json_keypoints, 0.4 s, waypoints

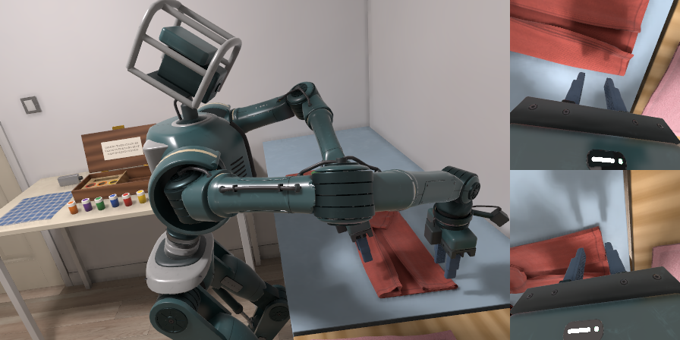R 560 -228 863, 1 8 -100, -1 -100 -8, 36. L 403 -164 880, 22 -1 -98, 0 -100 1, 36. Base. Camera 217 -837 1408, -6 92 -39, 99 0 -15
{"right": {"points": [559.7, -237.8, 982.9, 560.7, -199.7, 865.7, 560.1, -255.6, 861.0]}, "left": {"points": [376.1, -162.7, 996.6, 402.6, -191.8, 879.8, 402.9, -135.5, 879.4]}, "base": [0.0, 0.0, 0.000]}

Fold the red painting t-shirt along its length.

{"right": {"points": [553.7, -213.2, 982.5, 554.6, -174.9, 865.4, 554.0, -230.9, 860.5]}, "left": {"points": [376.1, -162.8, 996.6, 402.6, -191.9, 879.8, 402.8, -135.7, 879.4]}, "base": [5.4, -23.7, -0.001]}
